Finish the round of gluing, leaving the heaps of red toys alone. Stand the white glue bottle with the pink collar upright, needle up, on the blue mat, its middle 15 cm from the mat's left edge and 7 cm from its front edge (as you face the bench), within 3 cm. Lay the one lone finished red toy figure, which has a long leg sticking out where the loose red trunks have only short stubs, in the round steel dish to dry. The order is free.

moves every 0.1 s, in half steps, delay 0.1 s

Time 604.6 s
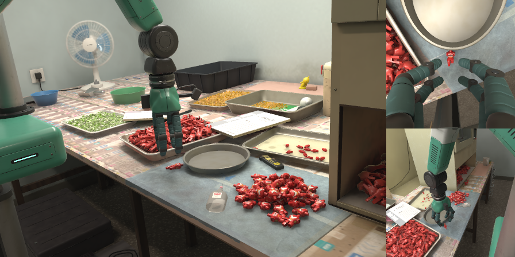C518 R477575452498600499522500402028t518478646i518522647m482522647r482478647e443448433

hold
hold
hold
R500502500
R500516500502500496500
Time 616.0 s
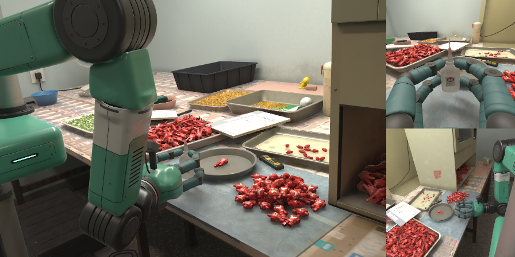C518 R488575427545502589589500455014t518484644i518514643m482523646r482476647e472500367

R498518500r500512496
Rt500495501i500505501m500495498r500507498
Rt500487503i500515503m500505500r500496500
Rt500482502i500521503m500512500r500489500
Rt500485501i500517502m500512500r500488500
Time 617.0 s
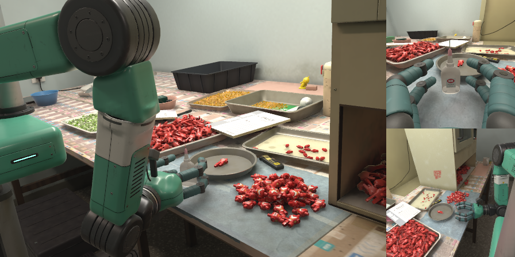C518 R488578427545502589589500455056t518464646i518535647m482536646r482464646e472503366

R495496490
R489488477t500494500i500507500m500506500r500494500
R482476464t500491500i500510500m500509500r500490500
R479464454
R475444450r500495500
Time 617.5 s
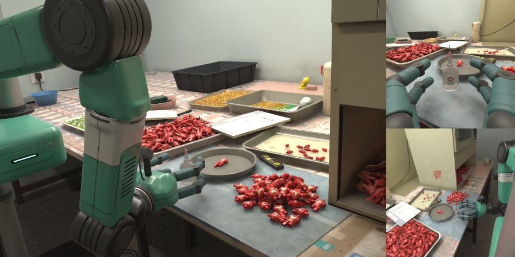C518 R485574421545502589589500455072t518456646i518544647m482543646r482456647e469498359

R474426448
R479426458
R487440471
R495468489
R498488496
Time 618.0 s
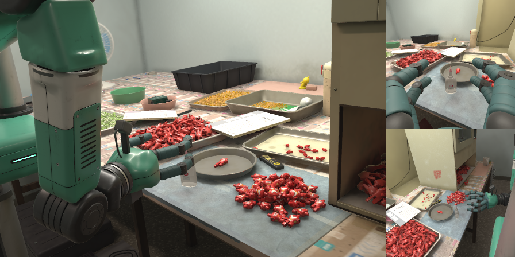C518 R480558412545502589589500455074t518455646i518545647m482545646r482455647e459482351

hold
R500500500
hold
hold
hold
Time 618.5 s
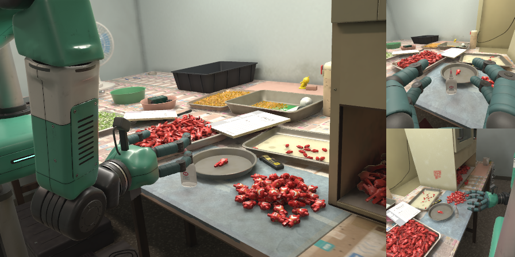C518 R480558412545502589589500455074t518455646i518545647m482545646r482455647e459482351

hold
hold
hold
hold
hold
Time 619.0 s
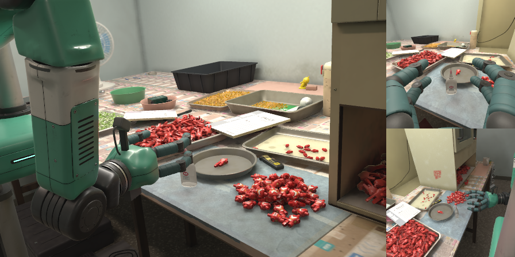C518 R480558412545502589589500455074t518455646i518545647m482545646r482455647e459482351

done
